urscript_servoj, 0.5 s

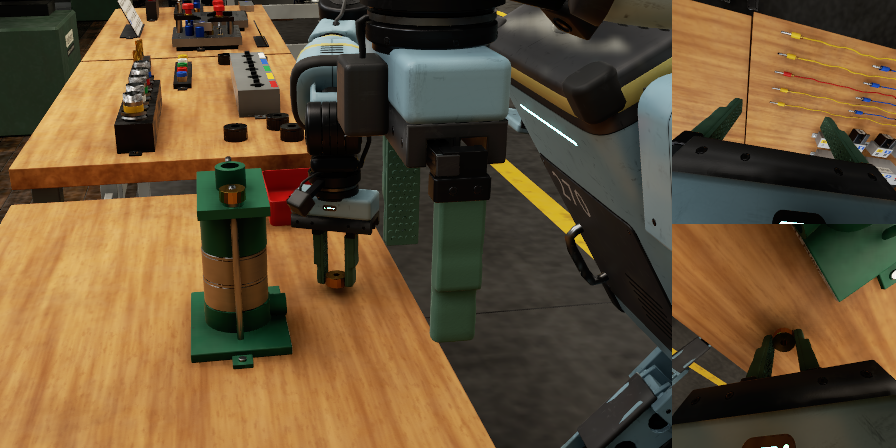R joints 131 46 -113 130 -94 73 18, 385 -184 23, -1 1 -100, 91 -42 -1, 29. L joints 20 119 30 96 121 -102 20, 420 458 327, 0 0 -100, 0 100 0, 110. Torso joints 357. Base. Camera 520 867 516, -12 -92 -37, -99 13 -1
servoj([2.2810, 0.8083, -1.9711, 2.2690, -1.6439, 1.2767, 0.3095]) # right
rq_move(188) # right
servoj([0.3425, 2.0779, 0.5248, 1.6789, 2.1104, -1.7844, 0.3524]) # left
rq_move(0) # left
set_torso([0.357])
set_base([0.000, 0.000, 0.0000])

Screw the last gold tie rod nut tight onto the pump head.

servoj([2.4530, 0.8164, -1.8003, 2.2139, -1.3610, 1.4455, -0.6454]) # right
rq_move(208) # right
servoj([0.3445, 2.0805, 0.5268, 1.6752, 2.1125, -1.7873, 0.3512]) # left
set_torso([0.355])
set_base([0.000, 0.000, 0.0002])
